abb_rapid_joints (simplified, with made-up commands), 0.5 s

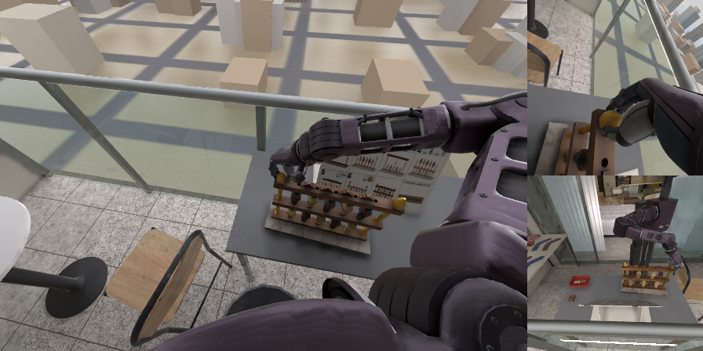R joints 101 63 -116 132 59 -50 48, 408 -148 281, -8 -4 -100, 84 54 -9, 20, tips 13 24 104, 21 55 105, 5 57 106, -9 36 47, -18 35 43. Torso joints 810. Base. Head -15 54. Camera 121 -21 721, 56 -15 -81, -25 -97 0
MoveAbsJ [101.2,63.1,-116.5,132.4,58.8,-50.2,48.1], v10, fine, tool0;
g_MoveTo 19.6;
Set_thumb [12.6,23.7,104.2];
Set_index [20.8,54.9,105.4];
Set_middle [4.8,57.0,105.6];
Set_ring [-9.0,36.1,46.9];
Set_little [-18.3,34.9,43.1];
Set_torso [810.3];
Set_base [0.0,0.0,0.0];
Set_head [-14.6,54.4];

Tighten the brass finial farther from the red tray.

MoveAbsJ [108.3,41.0,-126.7,135.4,55.2,-82.5,130.8], v200, fine, tool0;
g_MoveTo 5.4;
Set_thumb [14.0,32.6,101.5];
Set_index [19.1,49.3,103.5];
Set_middle [5.0,48.8,102.4];
Set_ring [-9.0,36.1,47.9];
Set_little [-18.0,34.9,43.2];
Set_torso [813.4];
Set_base [0.0,-0.1,0.0];
